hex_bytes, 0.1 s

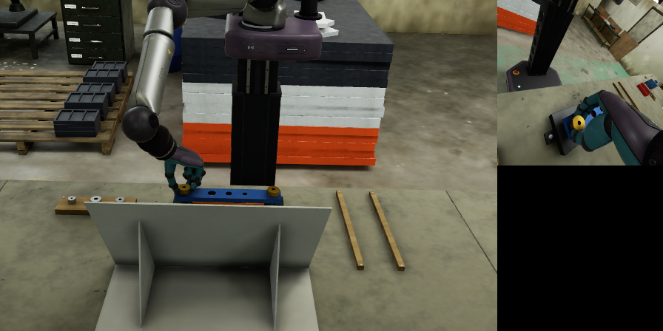R -135 700 1113, 0 100 0, 77 0 63, 24, tips 14 28 124, 24 66 125, 6 67 125, -10 43 55, -22 41 51. Base. Camera 771, 2 49 87, 100 -4 0

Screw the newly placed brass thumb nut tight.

800800800800800800E798008008008017EE7F3800800800800800800800800800800800800
